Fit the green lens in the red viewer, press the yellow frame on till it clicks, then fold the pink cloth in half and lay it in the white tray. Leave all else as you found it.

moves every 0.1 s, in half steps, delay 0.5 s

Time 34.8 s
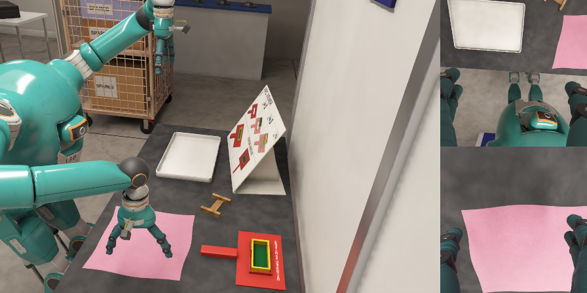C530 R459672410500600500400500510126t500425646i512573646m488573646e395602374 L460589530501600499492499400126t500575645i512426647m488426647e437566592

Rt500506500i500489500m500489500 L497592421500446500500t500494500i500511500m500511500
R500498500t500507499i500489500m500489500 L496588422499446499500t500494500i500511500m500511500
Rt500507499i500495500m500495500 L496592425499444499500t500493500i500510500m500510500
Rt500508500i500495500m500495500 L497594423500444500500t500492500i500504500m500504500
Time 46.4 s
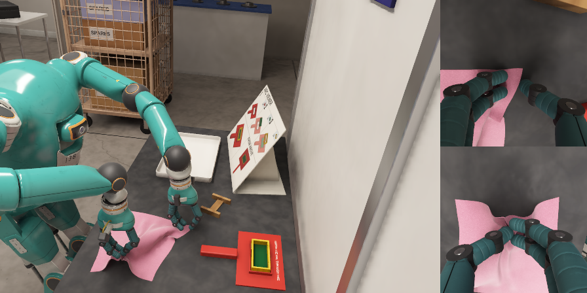C530 R445680415500600500401500510000t500491644i512503645m488503645e388602372 L487690454514599496593486467013t500515646i512486647m488485647e439615517

L500498500i500498500
L496480501t500509500i500490500m500492500
L487458507t500517500i500482500m500483500
L471444513500498503500t500524500i500475500m500476500
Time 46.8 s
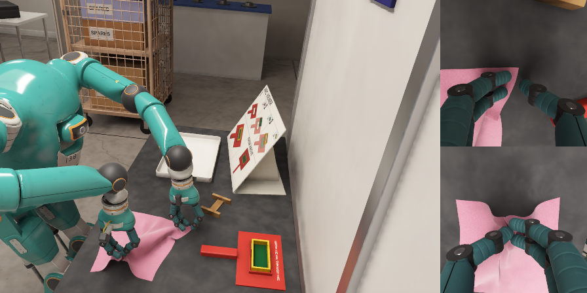C530 R446680415500600500401500510000t500491644i512503645m488503645e388601372 L488689453514599495593485466012t500515646i512488647m488485647e439615516

L453444519501494507500t500519500m500480500
L437448526504490513500
L427454530505488514500
L425458531505488514500
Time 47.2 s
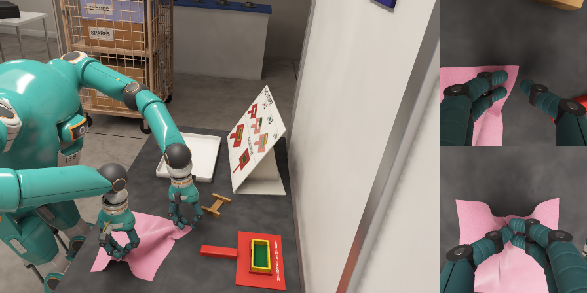C530 R446680415500600500401500510000t500491644i512503645m488503645e388601372 L488686453515599495593484466020t500519646i512482647m488482647e439614517

L428460528504488513500
L442468523504490513500
L461478517504494510500
L480490508
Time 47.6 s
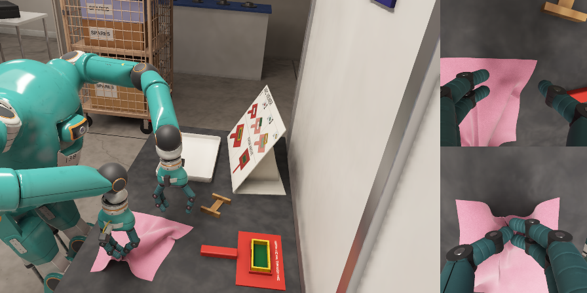C530 R446680415500600500401500510000t500491644i512503645m488503645e388601372 L477674458509599497595490471063t500541646i512461647m488461647e445600526

hold
hold
L500500500
L499502499t500503500i500497500m500497500
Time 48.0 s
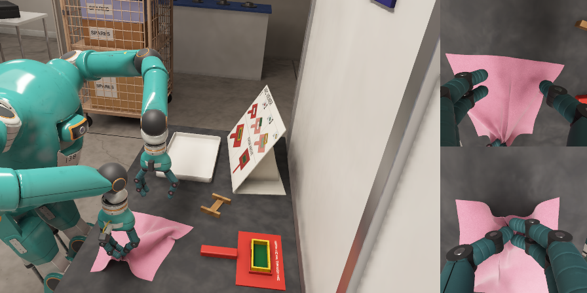C530 R446680415500600500401500510000t500491644i512503645m488503645e388601372 L463667463501600500598499478064t500541646i512460647m488460647e447591534

L499518496
L499540490500504500500m500498500
L498560486500508500500
L496572481500508500500
L498572486500506500500
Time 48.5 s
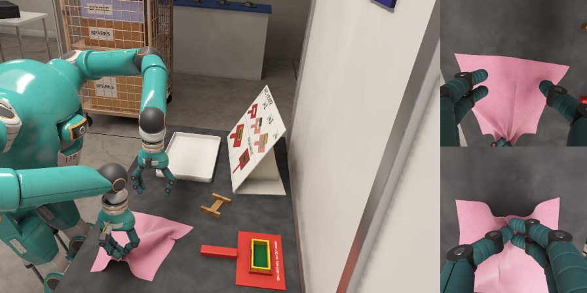C530 R446680415500600500401500510000t500491644i512503645m488503645e388601372 L461666464500600500598500479064t500541646i512460647m488460647e447589535

L499564490
L499548496499502499500
L499534499
L500524500e499508496
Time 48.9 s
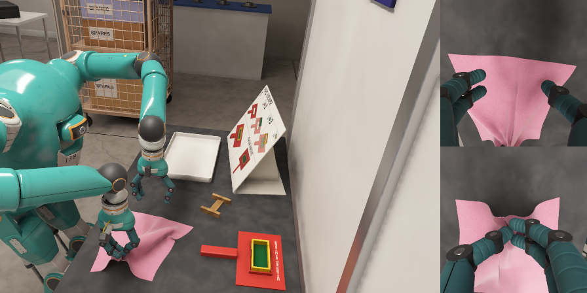C530 R446680415500600500401500510000t500491644i512503645m488503645e388601372 L461673462500600500597500476069t500544646i512458647m488457647e447594532

L500518500e499506496
L500510500e500504497
Le500502500
hold
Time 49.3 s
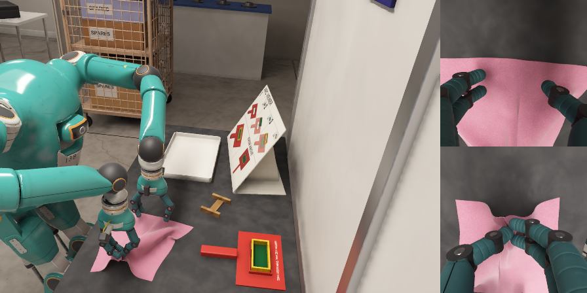C530 R446680415500600500401500510000t500491644i512503645m488503645e388601372 L460687460500600500596500473070t500544646i512458647m488457647e446603528

hold
L496506501t500495500i500505500m500505500
L494504503
L494504503i500505500m500505500
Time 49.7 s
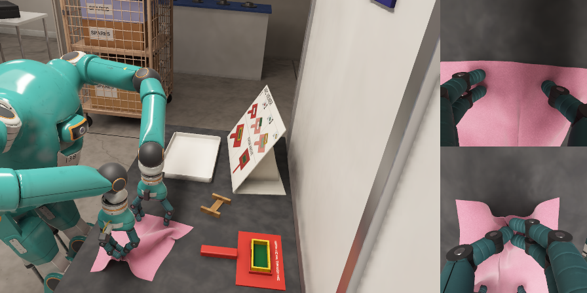C530 R445680415500600500401500510000t500491644i512503645m488503645e388602372 L460690460500600500596500473070t500544646i512457647m488457647e446605528

L494504503t500495500i500505500m500505500
L491504502t500495500i500505500m500505500
L491504502t500495500i500505500m500505500
L493504504t500495500i500505500m500505500
L493504504t500495500i500505500m500505500
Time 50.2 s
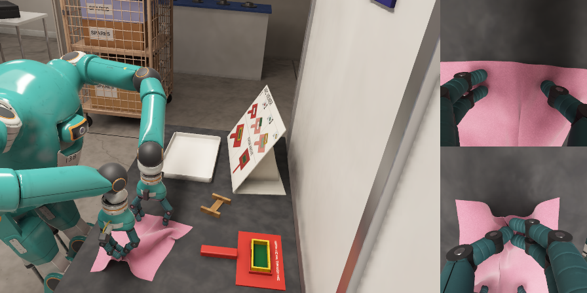C530 R446680415500600500401500510000t500491644i512503645m488503645e388602372 L460690460500600500596500473066t500543646i512460647m488460647e446604528

L491504502i500505500m500505500
L491504502t500495499i500505500m500505500
L491504502t500495499i500505500m500505500
L493504504t500495499i500505500m500505500
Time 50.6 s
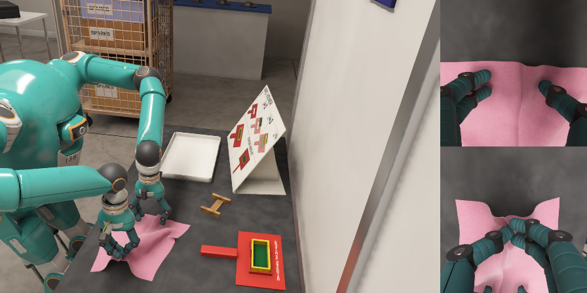C530 R446680415500600500401500510000t500491644i512503645m488503645e388602372 L458690460500600500596500473058t500540646i512465646m488465646e446604528

L493504504t500495500i500504500m500504500
L494504503t500496500i500504500m500504500
L494504503t500496500i500504500m500504500
L491504502t500495500m500504500
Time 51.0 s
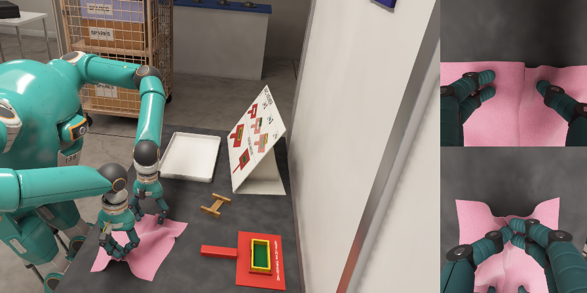C530 R446680415500600500401500510000t500491644i512503645m488503645e388602372 L457690461501600500596499473050t500537646i512470646m488470646e446603529

L490504504i500504500m500504500
L490504504t500495500i500504500m500504500
L490504504t500500499m500504501
L490504504t500500499i500504501m500504501
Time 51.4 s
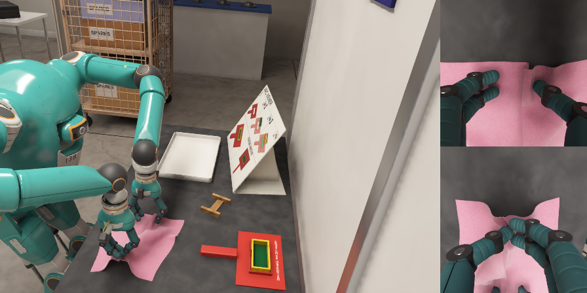C530 R446680415500600500401500510000t500491644i512503645m488503645e388602372 L456690461500600500596500473041t500533645i512475646m488475646e447603529

L491504502m500504501
L493504504t500500501i500503501m500504501
L493506504t500501501i500504501m500504501
L494506503i500504500m500504500
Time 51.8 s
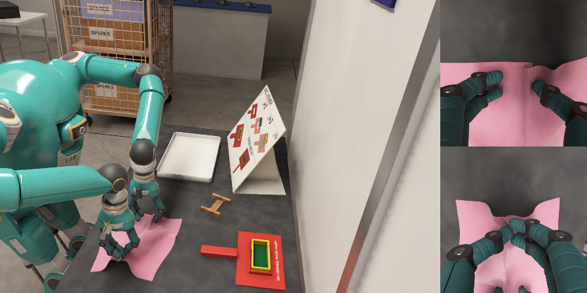C530 R446680415500600500401500510000t500491644i512503645m488503645e388602372 L455690461501600500596499473035t500532646i512480646m488479646e447602529

L494508503i500504500m500505500
Li500505500m500505500
L499510501t500499500m500505500
Lt500499500i500505500m500505500
